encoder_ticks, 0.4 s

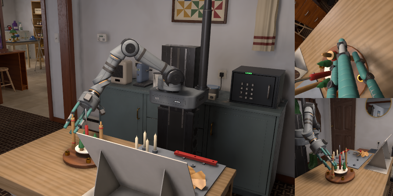R joints -34 85 49 100 -69 -41 51, 663 -219 125, 76 -3 -65, -3 -100 1, 46. Torso joints 760. Base. Camera 1651 778 675, -83 -48 -27, -51 86 2
1656,3015,2605,3190,1263,1581,2629,46,760,0,0,2048

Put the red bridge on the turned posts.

1638,3082,2492,3309,1234,1555,2637,64,760,0,0,2048
